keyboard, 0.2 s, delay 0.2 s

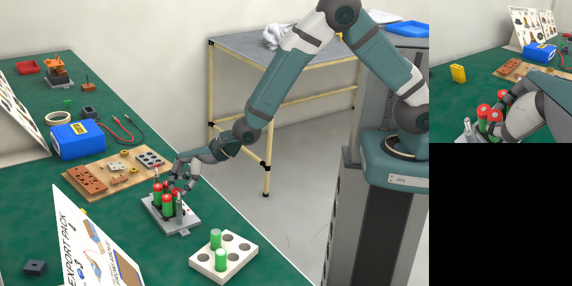R -90 687 1008, -39 78 -50, -79 0 62, 11, tips 15 29 124, 16 64 125, 7 45 63. Base. Camera 776, 0 48 88, 100 -1 0

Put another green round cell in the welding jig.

> f2 x11
